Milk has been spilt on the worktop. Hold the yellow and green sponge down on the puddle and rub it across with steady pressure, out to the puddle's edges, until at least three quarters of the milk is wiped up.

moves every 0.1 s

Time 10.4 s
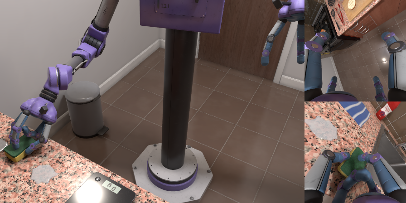C540 R391705435458559431414500551052t500465680i524500681m500537681r526500613 L614614436507581441405524521195t500610679i610500679m500390679r390500679

R505491496500499500500
R510482491500497500500
R518479483500492500500
R524483476500488500500
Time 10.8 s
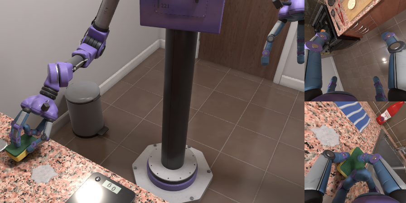C540 R394700432461559429413500549052t500465680i523500680m499537680r526500613 L614614436507581441405524521195t500610679i610500679m500390679r390500679

R526490473500485500500
R526496473499483500500
R527502474499483500500
R526508474499483500500
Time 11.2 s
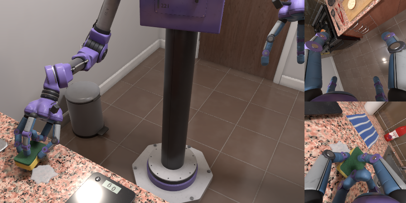C540 R405697421477558422404500528052t500465680i522500680m499537680r526500613 L614614436507581441405524521195t500610679i610500679m500390679r390500679

R523513477499487499500
R517516483499491499500
R511516490500495500500
R506514495
